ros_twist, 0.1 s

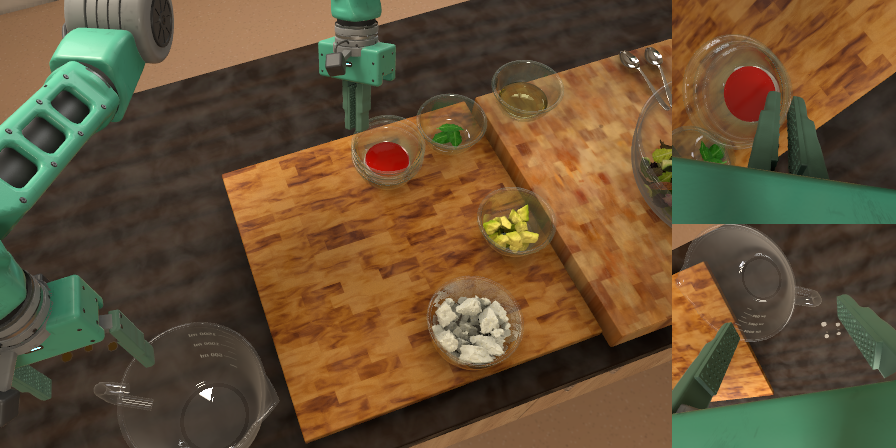R 422 -409 230, 11 9 -99, -7 -99 -10, 104. L 123 4 93, 48 -18 -86, -76 -58 -30, 10. Camera 693 -210 862, -48 14 -87, 34 94 -3

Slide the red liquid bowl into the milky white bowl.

right_twist: {linear: {x: 0.000, y: 0.000, z: 0.000}, angular: {x: 0.00, y: 0.00, z: 0.00}}
right_gripper: {position: 0.104}
left_twist: {linear: {x: -0.021, y: -0.009, z: 0.147}, angular: {x: 0.05, y: -0.01, z: 0.01}}
left_gripper: {position: 0.050}
